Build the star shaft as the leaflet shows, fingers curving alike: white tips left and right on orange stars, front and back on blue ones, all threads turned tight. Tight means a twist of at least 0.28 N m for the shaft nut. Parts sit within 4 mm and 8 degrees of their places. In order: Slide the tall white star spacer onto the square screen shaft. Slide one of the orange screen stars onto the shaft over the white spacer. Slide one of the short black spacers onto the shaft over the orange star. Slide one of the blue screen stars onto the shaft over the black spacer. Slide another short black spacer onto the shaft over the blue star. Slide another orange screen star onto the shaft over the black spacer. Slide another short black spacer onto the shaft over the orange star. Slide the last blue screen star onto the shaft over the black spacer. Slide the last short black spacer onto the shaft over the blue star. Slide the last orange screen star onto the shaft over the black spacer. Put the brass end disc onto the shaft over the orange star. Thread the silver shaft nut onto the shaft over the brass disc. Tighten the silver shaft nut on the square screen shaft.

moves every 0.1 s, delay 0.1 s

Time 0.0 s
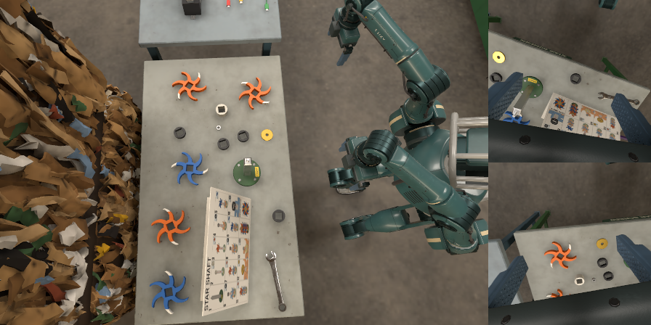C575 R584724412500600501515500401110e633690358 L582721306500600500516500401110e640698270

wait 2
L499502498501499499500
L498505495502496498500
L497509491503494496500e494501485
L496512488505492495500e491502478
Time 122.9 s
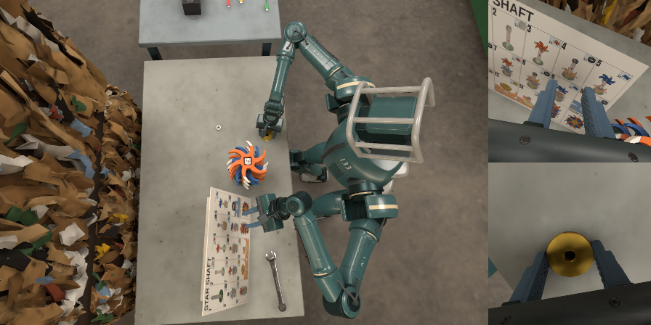C575 R534834374496599484403500523053e558758451 L505756272430570485479500598031e571734213

R500476500500499500500
R499461499500496500500e505482503
R499451499500494500500e506479503
R499447499500492500500e506479502
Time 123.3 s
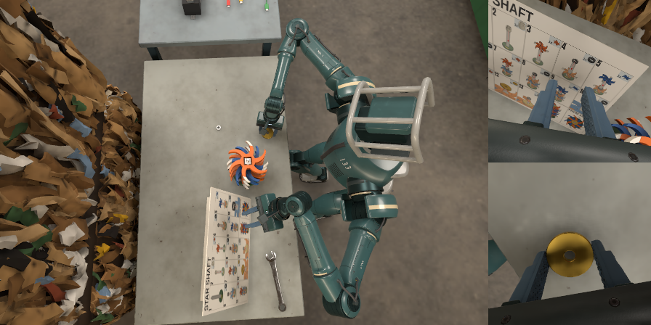C575 R534825374496599484402500520053e560754452 L505756272430570485479500598031e571734213

R499448498500491499500e504480500
R497449496500490499500e501479497
R496449495500489500500
R495449493500489500500
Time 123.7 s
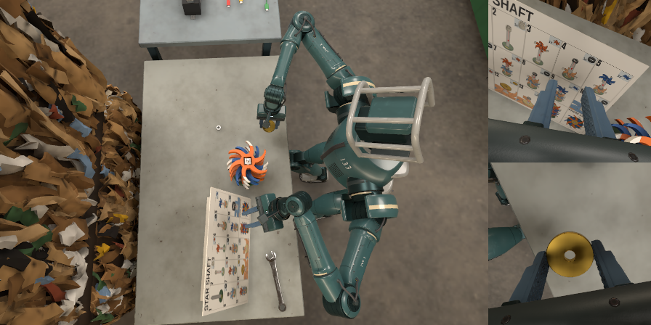C575 R533802373499599483400500507053e562745452 L505756272431570485479500598031e571734213

R492450491500489500500
R488453486500489500500
R484458480500489500500
R479467472500489500500e478480468
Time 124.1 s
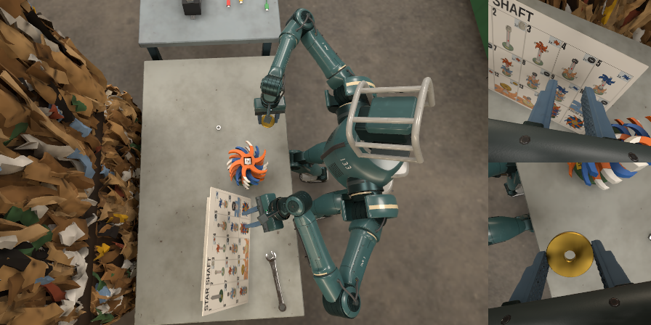C575 R528778368502599483401500489053e556735443 L505756272430570485479500598031e571734213

R474478466500489500500e476482462
R470491462500490500500
R469500461500491501500
R471507463499492501500
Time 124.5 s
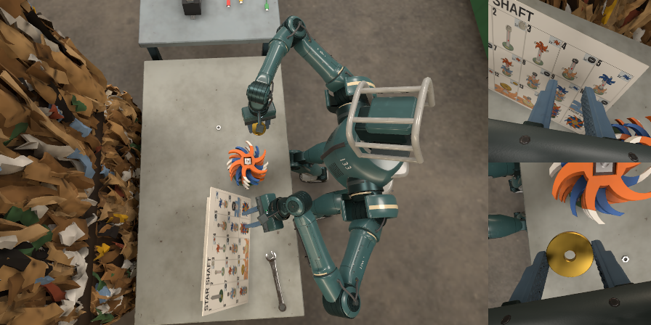C575 R516771353505599485404501473053e544730426 L505756272430570485479500598031e571734213

R475510468499493501500
R480510476500495501500
R486508483500497501500
R493505491
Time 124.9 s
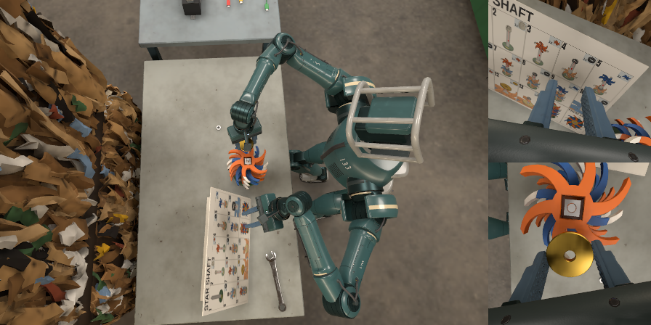C575 R507774342506599485407500464053e538731415 L505756272431570485479500598031e571734213

hold
R500499500500500500500
hold
R500500500
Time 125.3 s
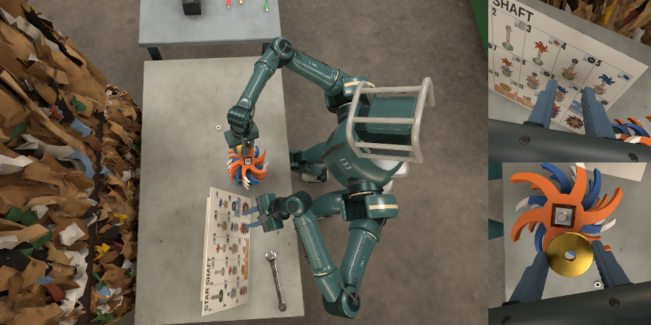C575 R505775340506599485407500463053e537732413 L505756272430570485479500598031e571734213

hold
hold
R503498492
R507497484
R509497480
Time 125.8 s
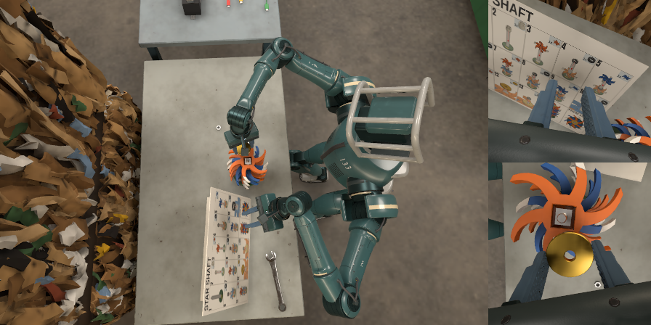C575 R506775337506599485407500463053e537731411 L505756272430570485479500598031e571734213

R508499482
R506500486
R504502490
R502503494
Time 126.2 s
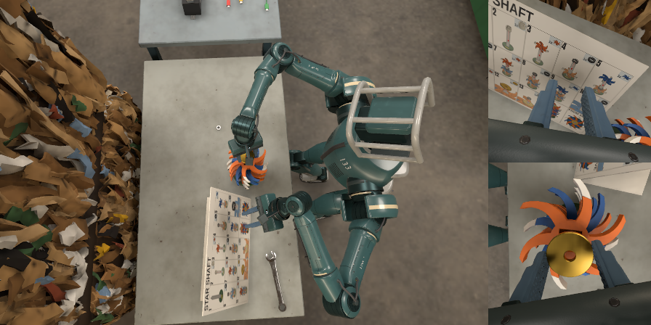C575 R508774331506599485407500463053e536731407 L505756272431570485479500598031e571734213

R501503498
R500504500
R500505500500500501500
R500506500e501499502
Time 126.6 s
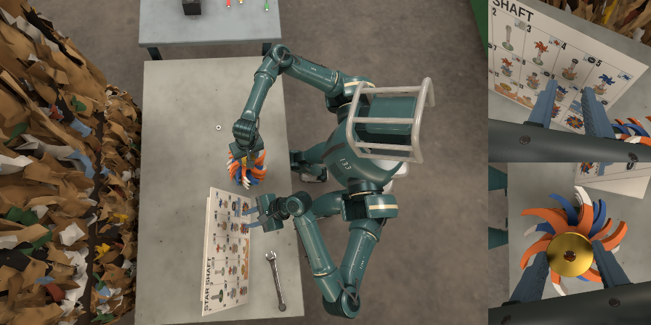C575 R509776329506599485407500463053e535731406 L505756272430570485479500598031e571734213

R501506500e500499501
R500507500e499502501
R500509500e499503501
R500507500
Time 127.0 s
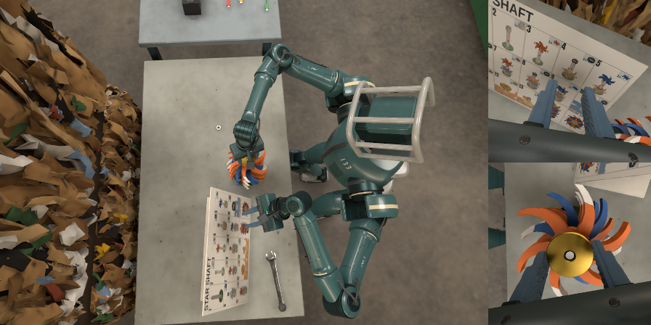C575 R509779329505599485407499463053e535732406 L505756272430570485479500598031e571734213

R500504500500500500514
R500502500
hold
hold
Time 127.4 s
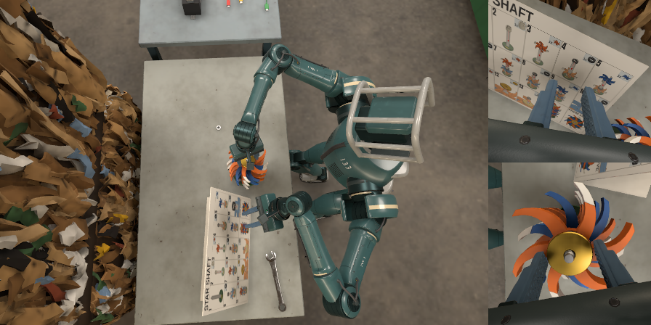C575 R509781329505599485407499463063e535732407 L505756272430570485479500598031e571734213

hold
hold
R500489502
R498475504
R496463508
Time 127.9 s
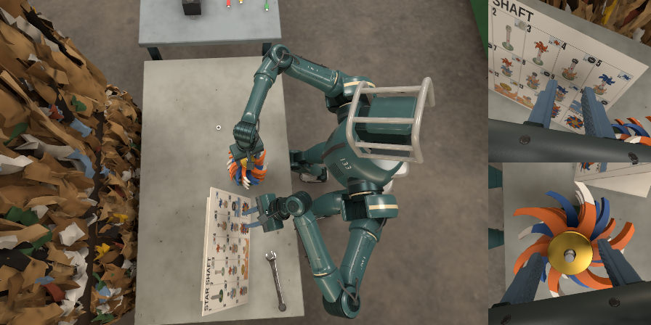C575 R509778330505599485407499463067e536731407 L505756272430570485479500598031e571734213

R493459513500499500500
R486470525500496500500
R479489535501493500468
R475509539502490501500
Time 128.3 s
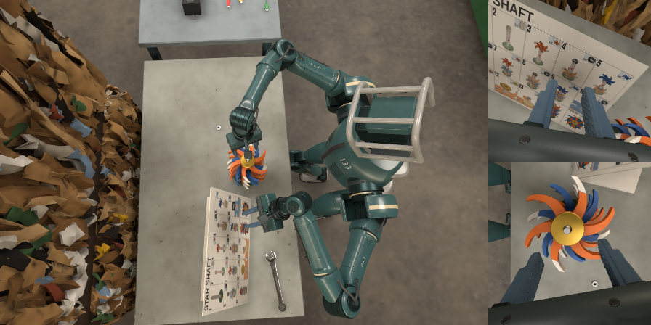C575 R504764338506599486409499459066e538728410 L505756272430570485479500598031e571734213

R476523537503487501500
R478531534503486501500
R480535533503485502500e499517516
R481537531502484502500e500516515
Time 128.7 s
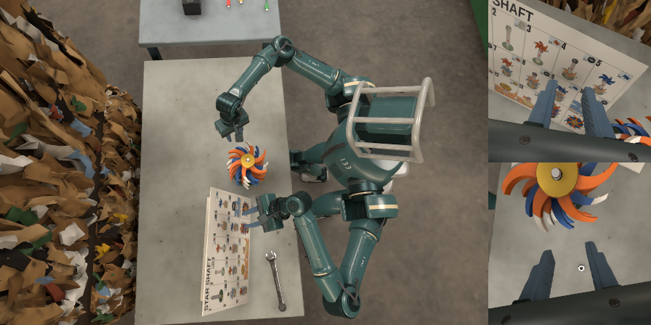C575 R496772352507599490417500445035e538733416 L505756272430570485479500598031e571734213

R482539529502484502500
R482540528503484503500
R483541527502484503500
R484541526502484503500
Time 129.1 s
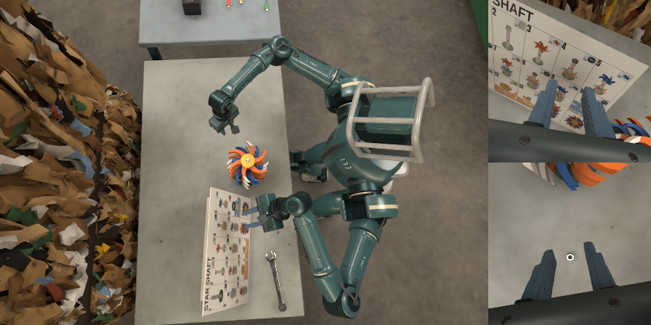C575 R488789365506600495432500426035e538741421 L505756272430570485479500598031e571734213

R485542525502485503500
R485543523502485503500
R486544522501486502500
R489541519501488502500
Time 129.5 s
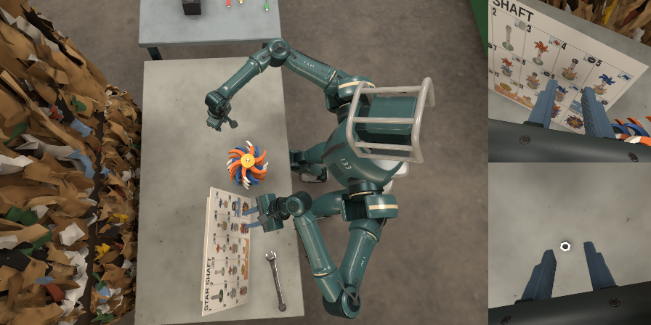C575 R482807377503600499452501413035e538750426 L505756272430570485479500598031e571734213

R491537516501490502500
R494529510501492502500e500509501
R496521507500495501500
R498511503500498501500
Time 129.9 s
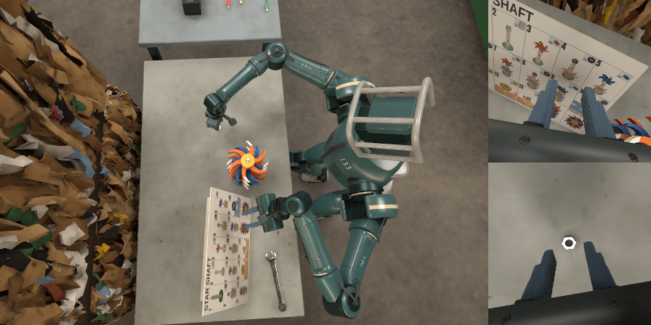C575 R478823384501600501466501406035e538757427 L505756272430570485479500598031e571734213

hold
hold
hold
R500501499500494500500
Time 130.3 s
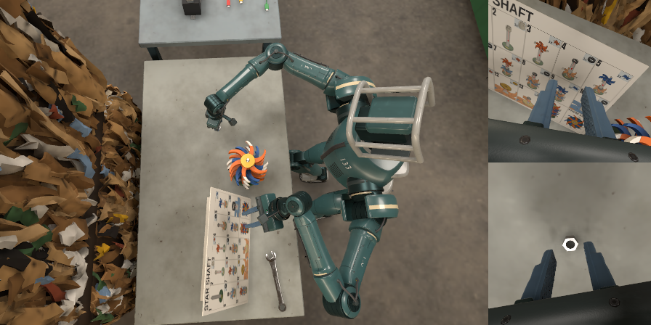C575 R478826384500600501468501405035e538758427 L505756272430570485479500598031e571734213

R500502498500488500500
R500504498500486500500
R499504499500486500500
R499504500500486500500
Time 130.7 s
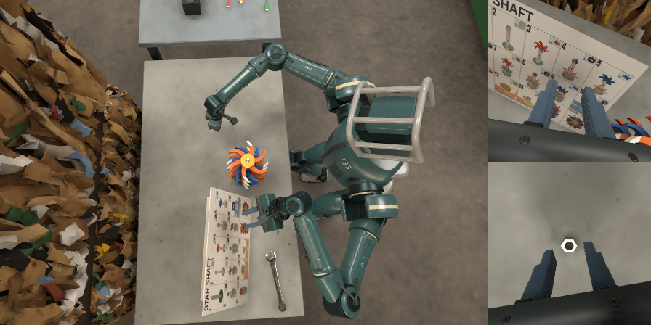C575 R478827384500600501484501401035e538759427 L505756272430570485479500598031e571734213

R500504500500486500500
R500504500500487500500
R500505501500490500500
R500509501500494500500
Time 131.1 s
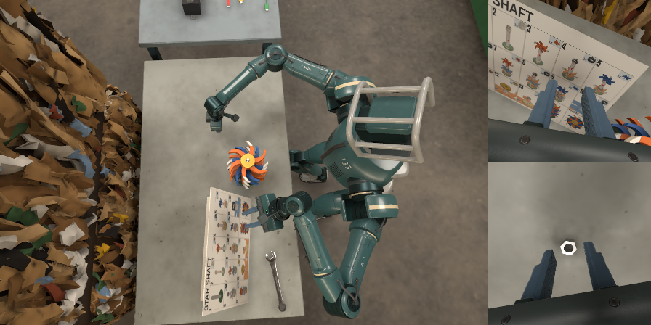C575 R477829384500600501504501400035e537760426 L505756272430570485479500598031e571734213

R500512501
R500511500
R500507500
hold
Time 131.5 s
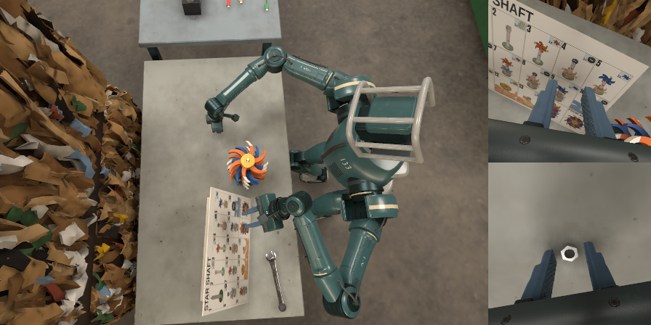C575 R477833384500600501508501400035e537762426 L505756272430570485479500598031e571734213

hold
R500500500500500500465
hold
hold
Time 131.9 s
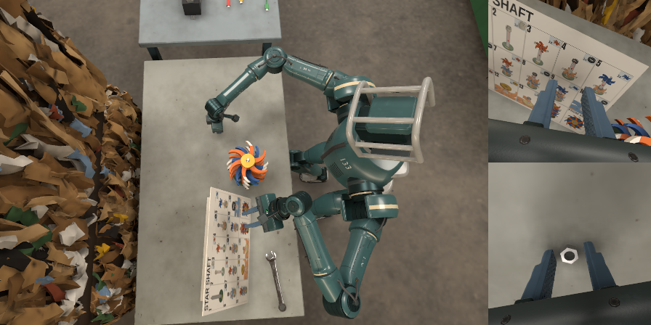C575 R477834384500600501508501400033e537762426 L505756272430570485479500598031e571734213

hold
hold
hold
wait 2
R500488499
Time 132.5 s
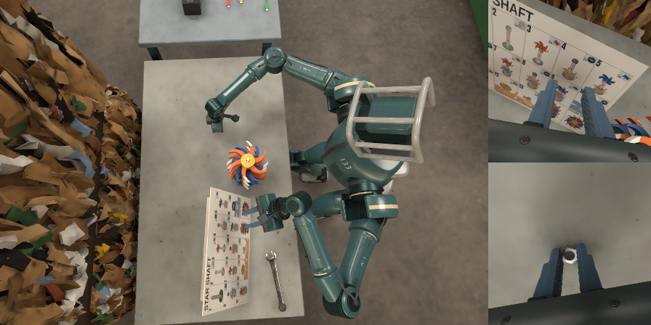C575 R477834384500600501508501400018e537762426 L505756272430570485479500598031e571734213

R501475499500501500500
R501461499500504500500
R502454497500507500500
R503451494500510500500
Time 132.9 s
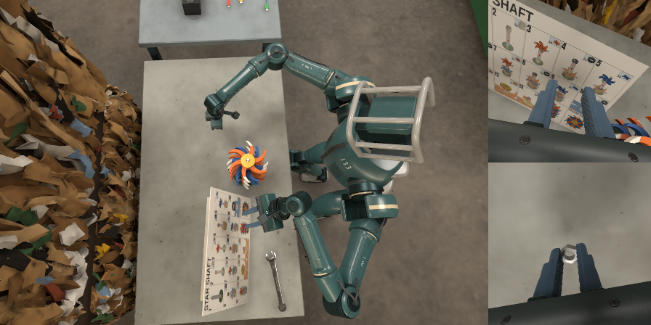C575 R478819383500600501502501400018e538756427 L505756272430570485479500598031e571734213

R505451491500511500500
R507452488500512500500e501474495
R509453484500512500500
R511455480500513499500
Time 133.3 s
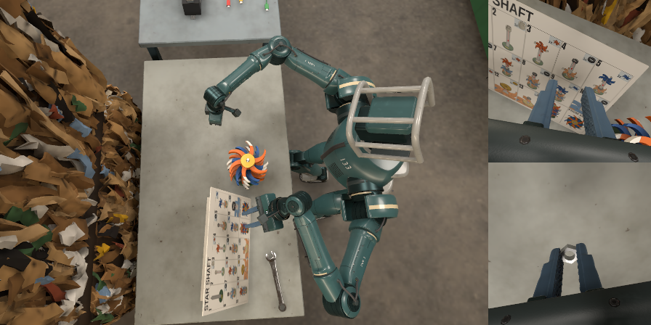C575 R480800379499600501486501401018e539748427 L505756272431570485479500598031e571734213

R514458476500513499500
R516463472500513500500
R518467468500513500500
R520473463500513500500
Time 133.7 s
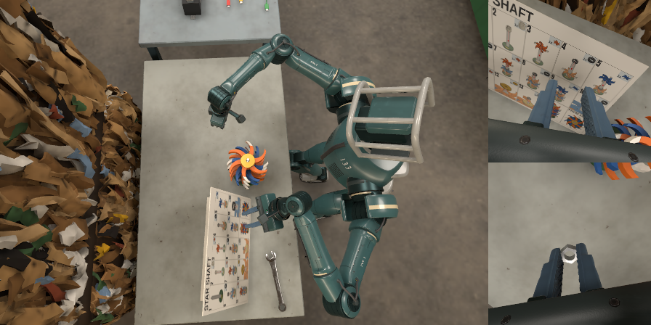C575 R487781366499600501464501407018e538737420 L505756272430570485479500598031e571734213

R522479460500513500500
R523486458499513500500
R524491458499512500500
R522497460500510500500
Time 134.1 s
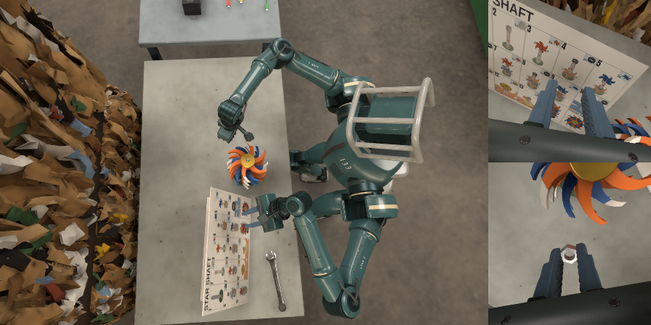C575 R495775350499600501449500414018e537733413 L505756272430570485479500598031e571734213

R520501464500508500500e498492477
R515503472499506499500
R511504481499504500500
R506503490500502500500
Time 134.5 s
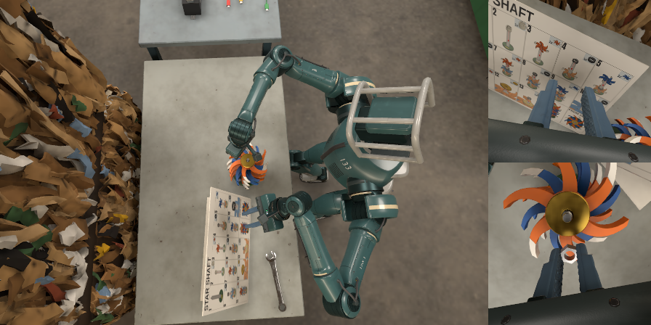C575 R502775336499600500440500420018e536730403 L505756272430570485479500598031e571734213

hold
hold
hold
R503500497
R508500494
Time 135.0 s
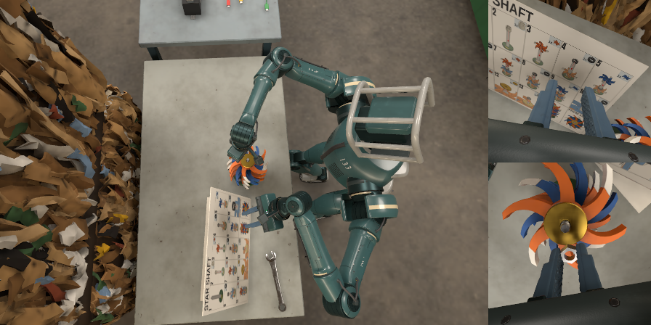C575 R503775335499600501439500421018e535730402 L505756272430570485479500598031e571734213

R510500492500500499500
R510500492
R507501494499500499500
R505501496
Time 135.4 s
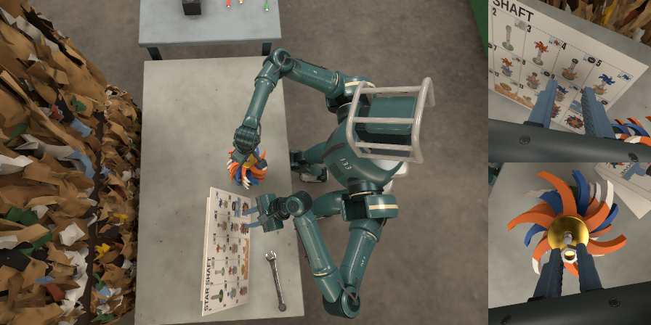C575 R507776331500600501439500421018e535729400 L505756272430570485479500598031e571734213

R503502498
R501504499
R500505500
R500505500
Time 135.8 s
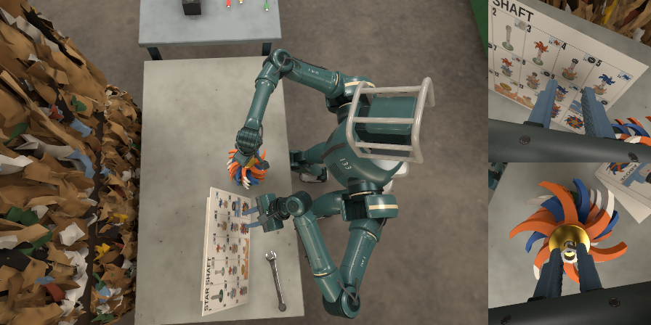C575 R508777330500600500439500421018e535730400 L505756272430570485479500598031e571734213

R500505500
R500505500
R499504500
R499502501
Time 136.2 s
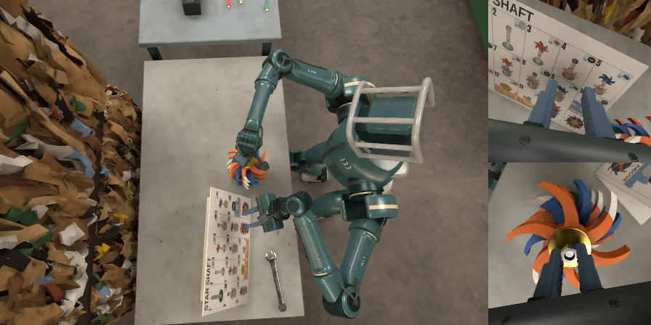C575 R509779330501600500439500421018e535731400 L505756272430570485479500598031e571734213

hold
hold
R499503501500523500500
R499503501501545500500
R499502501501553500500e504489498
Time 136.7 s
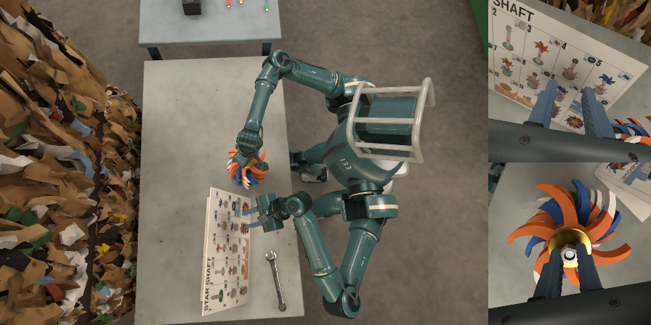C575 R509779330500600500423500436018e535729400 L505756272430570485479500598031e571734213

R499502501501555500500
R499502501501555499500
R499502500501555499500
R499502500501555499500e506487496
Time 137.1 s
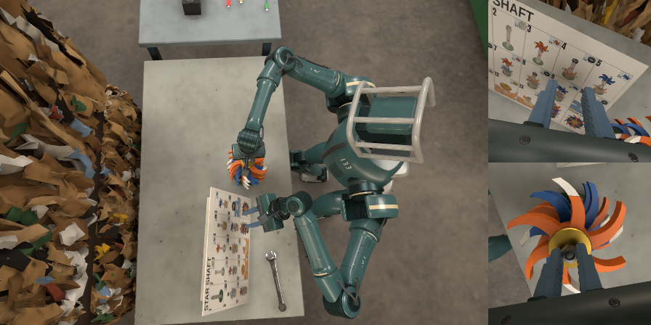C575 R509779330500600499400500501018e537726400 L505756272430570485479500598031e571734213

R499502500501554499500
R499502500501555499500
R499502500501555499500
R499502500501555499500
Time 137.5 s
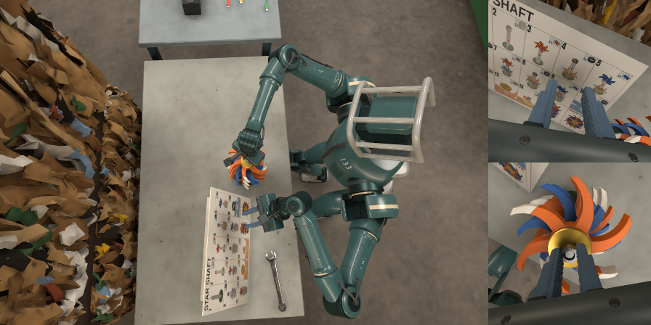C575 R509779330500600500432500573018e539721399 L505756272430570485479500598031e571734213

R499502500501554499500e508487494
R499502500500554499500
R499502500500555499500
R499502500500555499500
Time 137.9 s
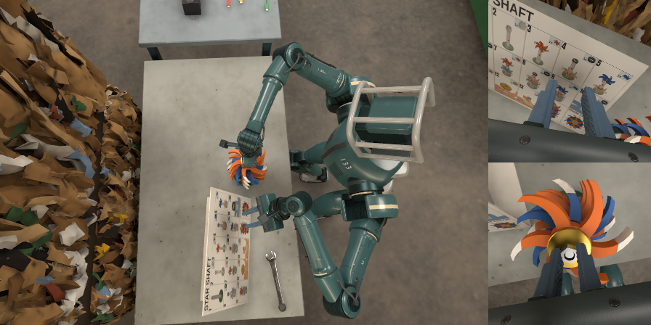C575 R509779330500600500506500600018e542715397 L505756272430570485479500598031e571734213

R499502500500554499500e510486491
R499502499501554499500
R499502499501555499500
R499502499501554499500
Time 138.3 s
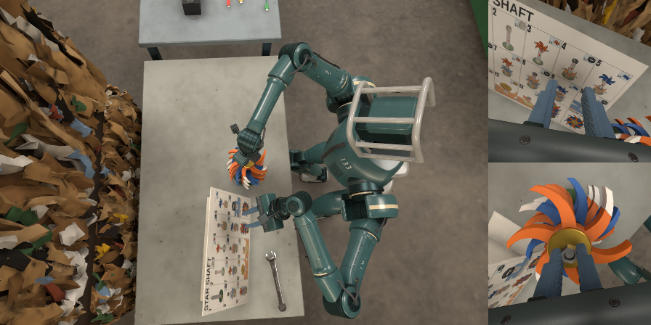C575 R509779330500600500582500557018e548708392 L505756272430570485479500598031e571734213

R499501499501551499500
R499501499500532500500
R499501499500512500500
hold
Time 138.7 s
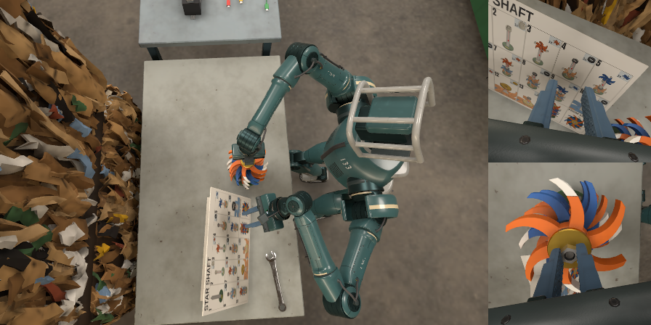C575 R509779330500600500600500502018e551705390 L505756272430570485479500598031e571734213

hold
R499500499
R499500499500500500511
R499499499
hold
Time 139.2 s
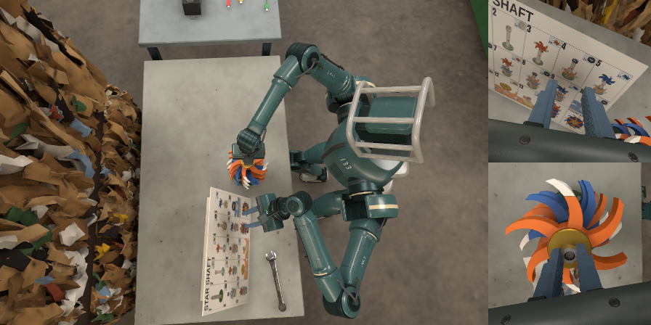C575 R509779330500600500600500501019e551705390 L505756272430570485479500598031e571734213

hold
R500500500500496500500
R500500500500478500500
R500500500500458500500
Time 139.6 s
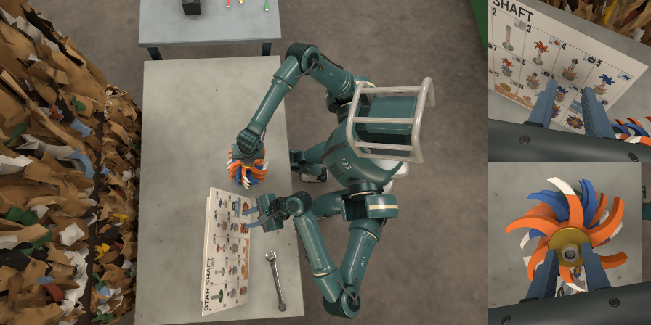C575 R508779330500600500600500508029e550706390 L505756272430570485479500598031e571734213

R500500501500448500500
R500500501499447500500
R500500500499447501500e491511508
R500501500499446501500
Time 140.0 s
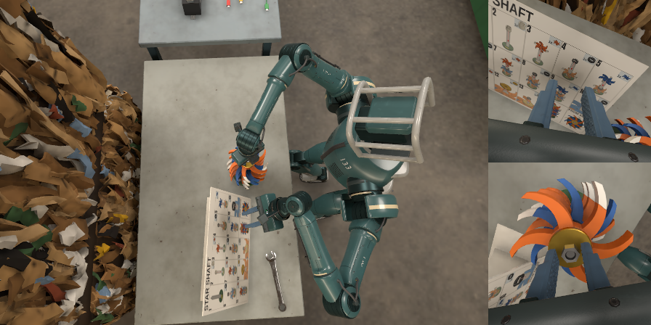C575 R508779330501600500567500574029e545712395 L505756272430570485479500598031e571734213

R500500500500446500500
R500500501500446500500
R500500500499447501500
R500501500499447500500e494510504
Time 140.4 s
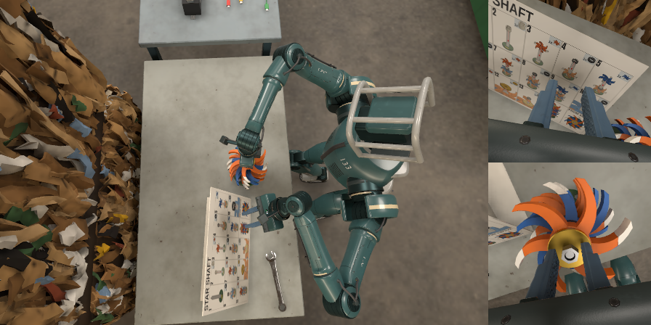C575 R508779330501600500502500600029e542716397 L505756272430570485479500598031e571734213

R500501500500446500500
R500500500500446501500
R500500500499447500500
R500500500499447500500
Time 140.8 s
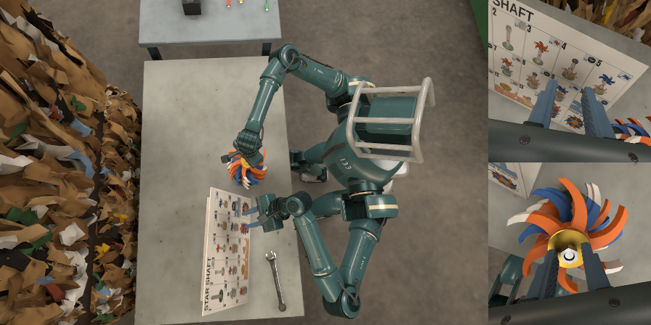C575 R508779330500600500423500563029e538722399 L505756272430570485479500598031e571734213

R500500500499447500500
R500500500500446500500e496509502
R500500500500446501500
R500500500499446501500
